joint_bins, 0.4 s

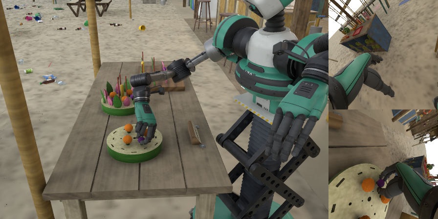R joints 47 37 -44 98 73 -73 -67, 512 -89 36, 35 -2 -94, -18 98 -9, 25, tips 15 24 125, 24 64 126, 6 64 125, -10 40 63, -21 39 57. L joints 83 113 -51 136 86 -79 47, 349 401 281, -1 0 -100, -94 -34 0, 96, tips 15 12 123, 21 -106 124, 4 -106 125, -13 -107 122, -28 -104 102. Torso joints 258. Base. Camera 790 762 612, -35 -82 -45, -92 40 0

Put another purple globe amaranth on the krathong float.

128 128 128 128 128 128 128 98 128 126 127 128 133 128 128 133 129 128 128 129 128 128 129 128 128 128 128 128 128 128 255 128 128 128 128 128 128 128 128 128 128 128 128 128 128 128 128 128 128 128
